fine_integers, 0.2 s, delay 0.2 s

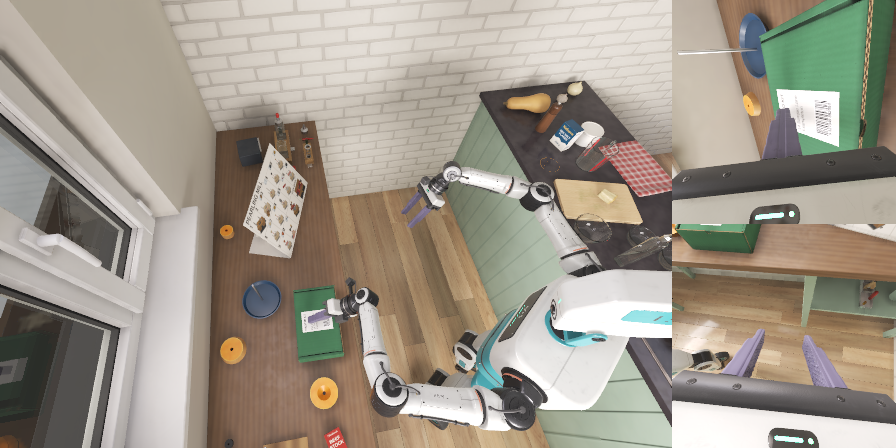R 631 -135 184, 15 53 -84, 82 -54 -19, 64. L 628 416 105, 45 60 -66, -40 -53 -75, 0. Base. Camera 370 555 1306, 35 -36 -87, -71 -71 0
63131,-13463,18378,-23791,-12044,-5411,6407,62776,41623,10481,-21996,7407,-3312,0,0,0,0

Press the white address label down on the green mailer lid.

63137,-13421,18350,-23794,-12044,-5409,6407,64157,43478,9293,-22000,7401,-3333,0,17,-6,0
